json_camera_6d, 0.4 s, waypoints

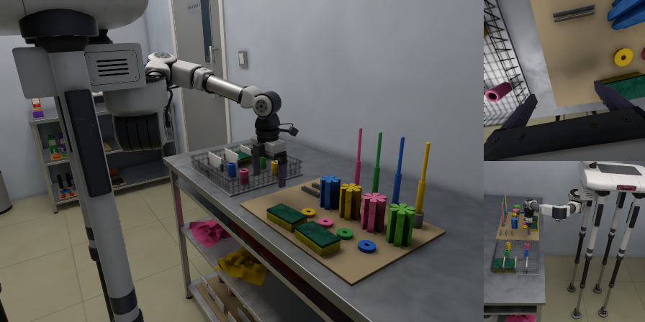R 82 49 998, 5 94 34, 57 26 -78, 110. Base. Camera 471, -5 -94 -33
{"arm": {"position": [0.082, 0.049, 0.998], "rotation": [0.821, -0.234, 0.521, 0.568, 0.256, -0.782], "gripper": 0.110}, "base": [0.000, 0.000, 0.000]}

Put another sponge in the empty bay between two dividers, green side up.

{"arm": {"position": [0.116, 0.105, 0.873], "rotation": [0.809, -0.231, 0.541, 0.587, 0.249, -0.770], "gripper": 0.110}, "base": [0.000, 0.000, 0.000]}
